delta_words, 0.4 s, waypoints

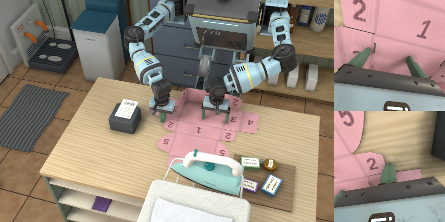R -71 1351 1212, -1 100 0, -96 -1 28, 0. L 176 1349 1207, 0 100 0, -96 0 27, 100. Base. Camera 1363, -3 73 68, 100 4 0

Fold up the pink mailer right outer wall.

R right 4 up 7 near 2 tipnear 1 ccw 1 tipright 3 L down 12 tipaway 0 B500500500
